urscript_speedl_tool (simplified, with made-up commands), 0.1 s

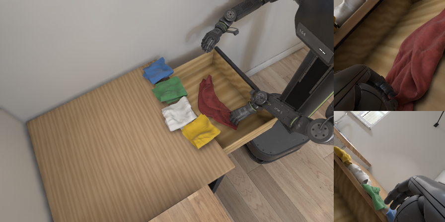R 142 915 865, -45 76 -47, -44 -64 -62, 34, tips 12 16 105, 18 62 105, 3 62 105, -10 63 102, -23 64 92. L 266 1113 552, -7 100 -2, 97 7 25, 0, tips 14 -38 101, 18 -49 105, 3 -47 104, -11 -45 102, -23 -47 92. Base. Camera 1802, -8 87 48, 100 9 0

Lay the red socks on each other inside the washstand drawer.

right: speedl(in_tool([0.000, 0.000, 0.000, 0.00, 0.00, 0.00]), a=5)
right: rq_move(147)
right: set_thumb([0.000, 0.000, 0.000])
right: set_index([0.000, 0.000, 0.000])
right: set_middle([0.000, 0.000, 0.000])
right: set_ring([0.000, 0.000, 0.000])
right: set_little([0.000, 0.000, 0.000])
left: speedl(in_tool([0.000, -0.005, -0.070, 0.00, 0.00, 0.00]), a=5)
left: rq_move(255)
left: set_thumb([0.000, -0.010, -0.006])
left: set_index([0.000, 0.000, 0.000])
left: set_middle([0.000, 0.000, 0.000])
left: set_ring([0.000, 0.000, 0.000])
left: set_little([-0.001, 0.010, 0.000])
set_base([0.000, 0.000, 0.00])
